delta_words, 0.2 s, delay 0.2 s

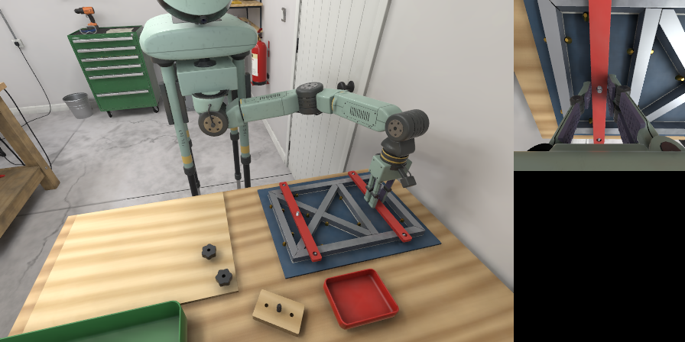R 354 533 525, 0 100 0, -98 0 -22, 25. Base. Camera 1428, -1 63 78, 100 2 0

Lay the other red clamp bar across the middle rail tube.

R down 1 tipaway 0 open 15 B500500500
